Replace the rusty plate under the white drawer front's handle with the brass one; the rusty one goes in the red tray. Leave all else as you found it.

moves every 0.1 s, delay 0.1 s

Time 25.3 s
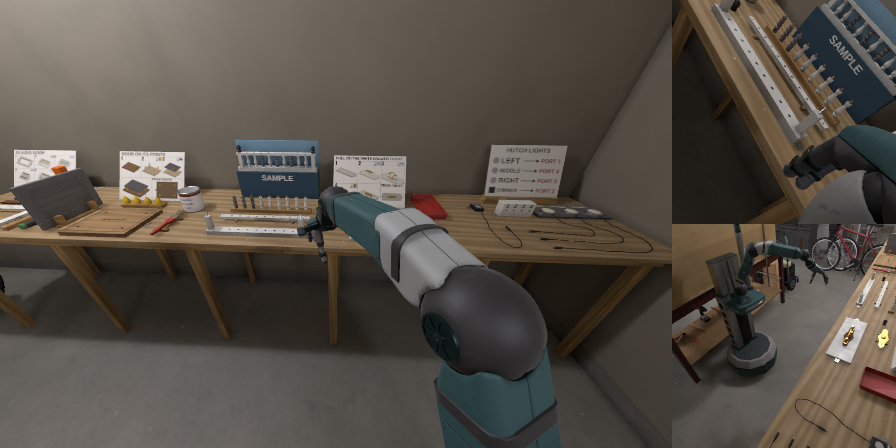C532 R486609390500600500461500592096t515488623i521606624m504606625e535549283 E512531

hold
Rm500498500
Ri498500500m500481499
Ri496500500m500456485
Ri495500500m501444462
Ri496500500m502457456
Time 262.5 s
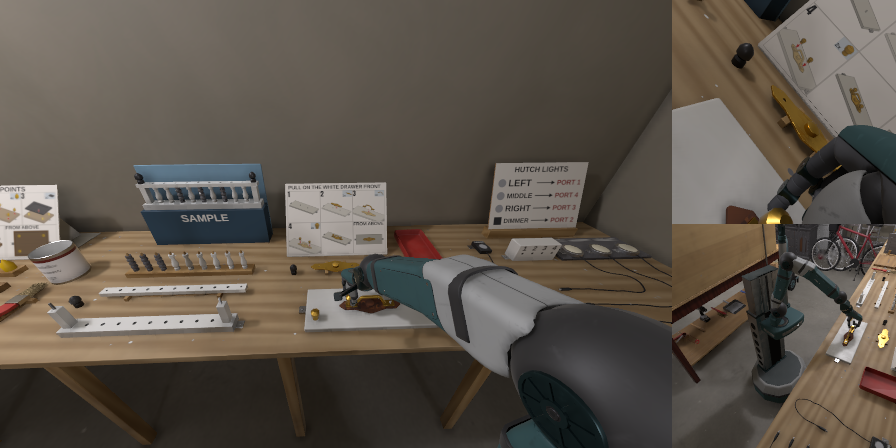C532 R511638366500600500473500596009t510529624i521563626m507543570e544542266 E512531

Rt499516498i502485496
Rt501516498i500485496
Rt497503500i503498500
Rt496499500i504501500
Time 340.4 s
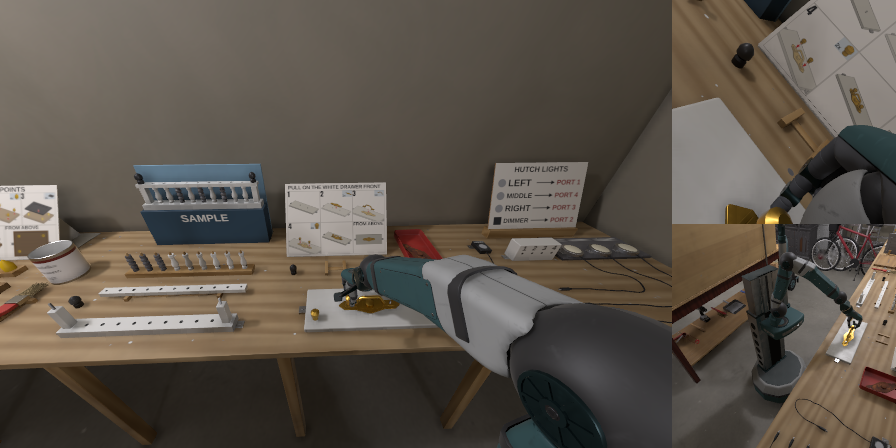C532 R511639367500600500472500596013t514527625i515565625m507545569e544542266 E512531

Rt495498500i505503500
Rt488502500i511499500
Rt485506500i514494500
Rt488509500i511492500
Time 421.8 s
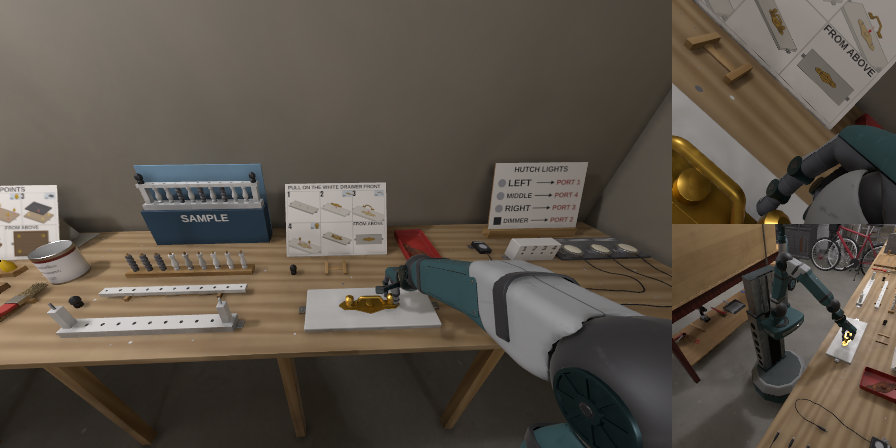C532 R543638368500600500498500600007t504530624i525559626m507545569e549541263 E512531

Rt512511497i494491497
Rt511512497
Ri497490497
Rt503499500i497502500
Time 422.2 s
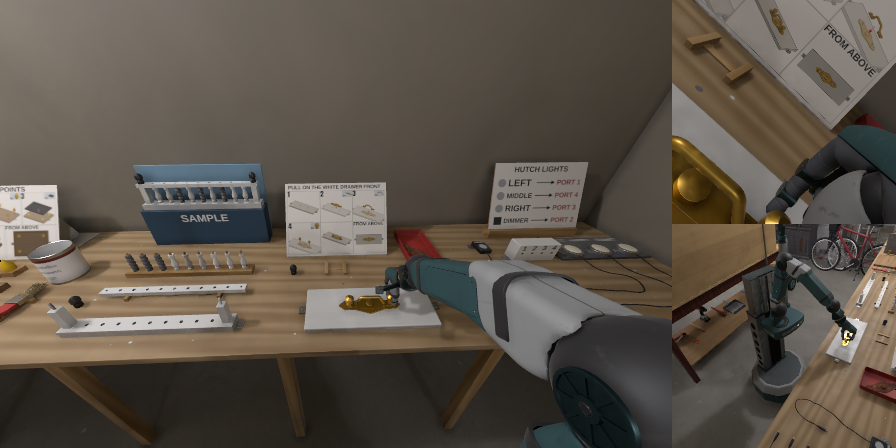C532 R543638368500600500498500600012t512527625i517562626m507545569e549541263 E512531

Rt502496500i498505500
Rt500496500i500505500
Rt496498500i505503500
Rt489501500i511499500
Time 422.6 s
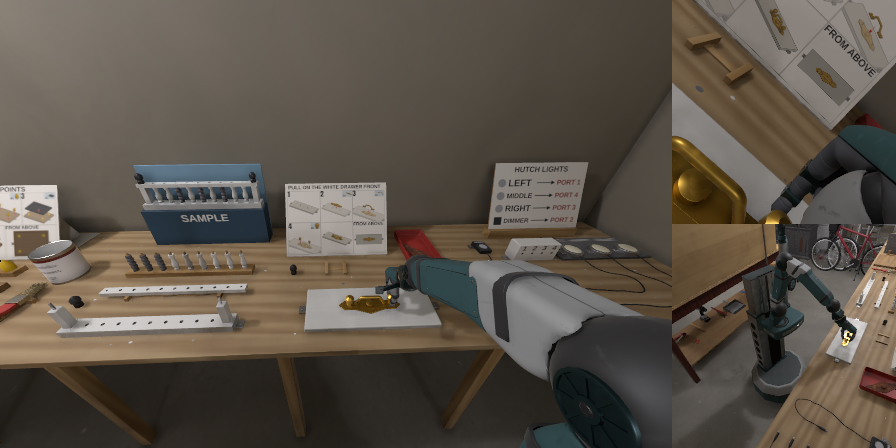C532 R543638368500600500498500600018t514524625i516567626m507545569e549541263 E512531

Rt485506500i514494500
Rt487507499i512493499
Rt495509499i504491499
Rt504511499i497490498
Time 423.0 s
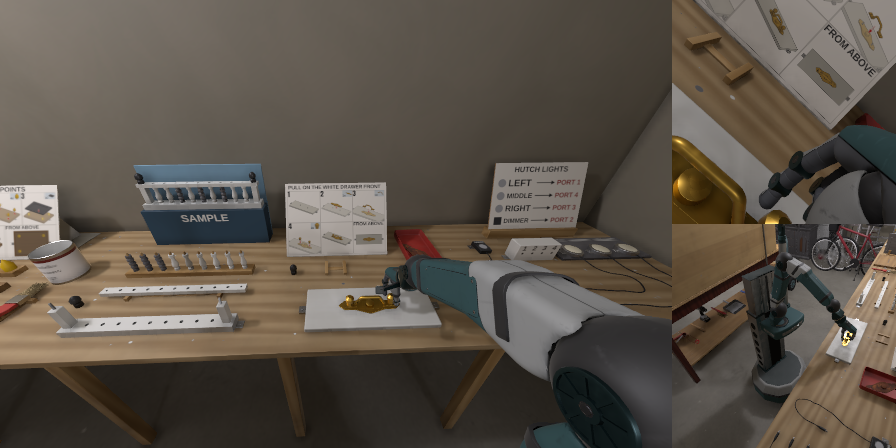C532 R543638368500600500498500600010t499529624i531562626m507545569e549541263 E512531

Rt509512499i493487497
Rt511508500i494491498
hold
Rt511507499i495493497
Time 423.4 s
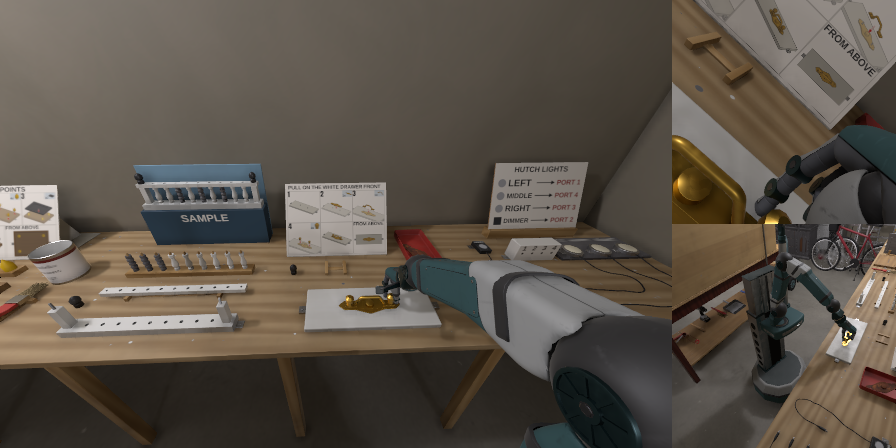C532 R543638368500600500498500600004t502532625i527557626m507545569e549541263 E512531

Rt511508498i495493496
Rt512508498i494493496
Rt512509497i494492496
Rt512510497i494491497
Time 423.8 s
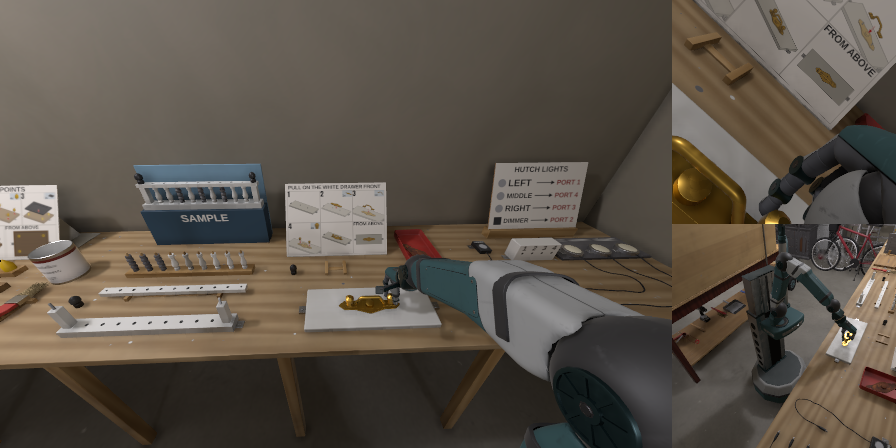C532 R543638368500600500498500600009t506529625i522560626m507545569e549541263 E512531

Rt511511497i495490497
Rt510512497
Rt504500500i497501500
Rt503497500i499503500
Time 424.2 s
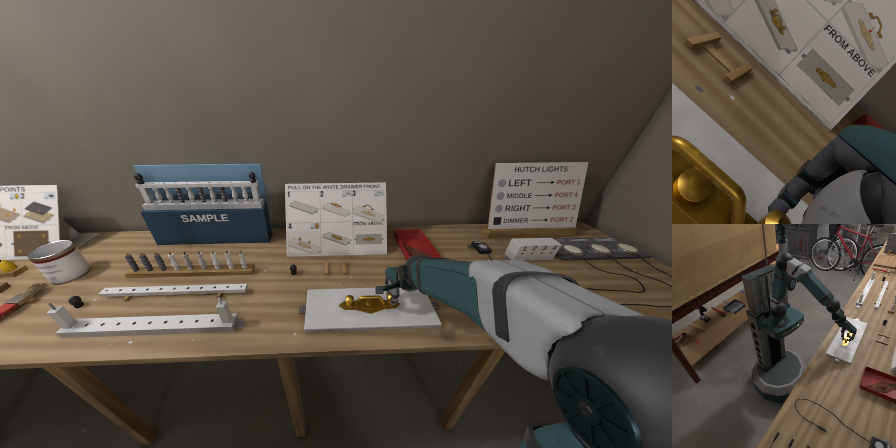C532 R543638368500600500498500600012t513527625i516563626m507545569e549541263 E512531

Rt502496500i500505500
Rt498497499i503503499
Rt491500500i508501500
Rt486504500i513496500
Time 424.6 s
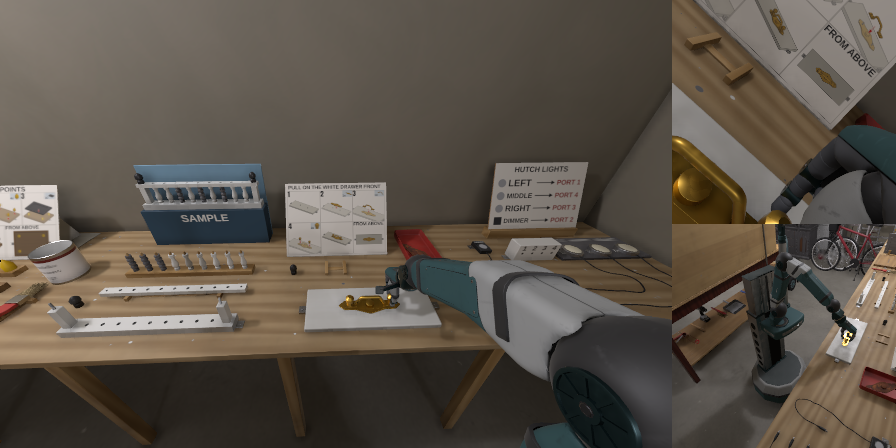C532 R543638368500600500498500600018t514523624i517567626m507545569e549541263 E512531

Rt486507500i514493500
Rt492508499i508492499
Rt500510499i500491498
Rt507512499i494488497
